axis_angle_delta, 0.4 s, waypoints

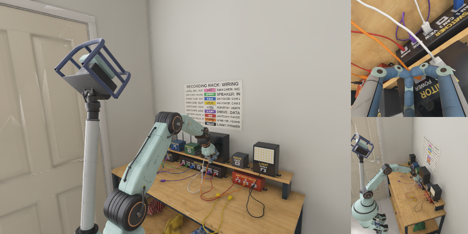R 674 79 139, 49 1 -87, 80 38 46, 0, tips 0 -4 132, 11 5 132, -7 3 132. Base. Camera -325 -543 628, 72 68 -15, 68 -73 -5

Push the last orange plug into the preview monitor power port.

position: -0.3 0.0 0.2; rotation: 0.62 -0.70 -0.34 0.5; gripper: 2.8; thumb: 0.0 -1.8 0.1; index: 1.1 0.7 0.0; middle: -1.4 1.0 0.1
base: 0.0 -0.1 0.0
